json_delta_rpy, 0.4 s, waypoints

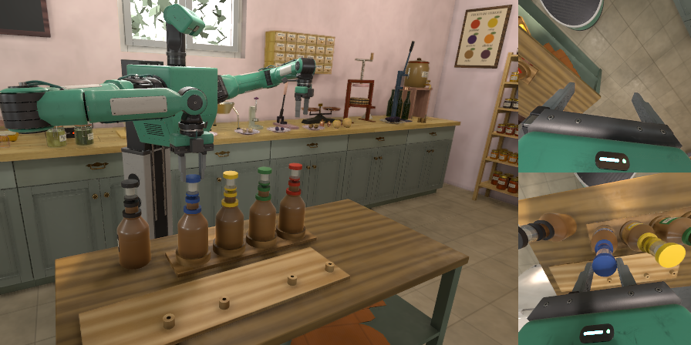R 391 -383 276, 0 0 -100, 56 83 0, 44. L 462 384 381, 0 0 -100, 0 100 0, 110. Base. Camera 929 -1141 578, -38 87 -30, 91 41 4

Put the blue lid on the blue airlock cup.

{"right": {"position": {"x": -0.5, "y": -0.2, "z": -4.7}, "grip": 0.31}, "left": {"position": {"x": 0.2, "y": 0.0, "z": -0.1}}}
